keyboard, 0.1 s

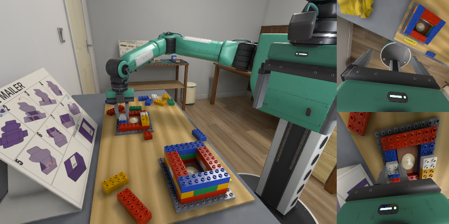R -197 337 677, 0 100 0, 98 0 21, 30. L 229 130 288, 0 100 0, -51 0 86, 110. Base. Camera 389, 1 42 91, 100 -3 0

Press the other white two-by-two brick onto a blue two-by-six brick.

R> x30
